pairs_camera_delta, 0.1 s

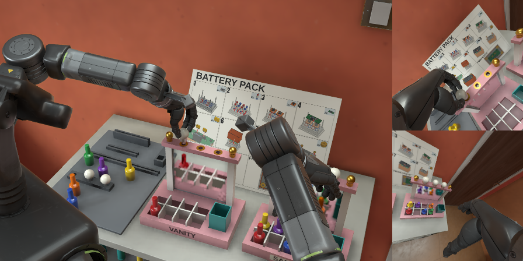R 207 138 985, 0 81 59, 85 -32 43, 96, tips 15 -12 123, 21 106 124, 4 106 125, -13 107 122, -28 104 102. L -35 -1 1317, 1 80 59, -59 48 -64, 20, tips 15 -28 124, 23 -64 125, 6 -63 125, -10 -43 56, -22 -42 51. Camera 1039, -1 -80 -59

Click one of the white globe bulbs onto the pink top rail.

R: position x=+0 y=+0 z=+0 | L: position x=-2 y=+0 z=+0 grip=-15 thumb thumb_x=+0 thumb_y=-19 thumb_z=-6 index index_x=-1 index_y=+8 index_z=-3 middle middle_x=+0 middle_y=+11 middle_z=-5 ring ring_x=+0 ring_y=+0 ring_z=+0 little little_x=+1 little_y=+1 little_z=+1
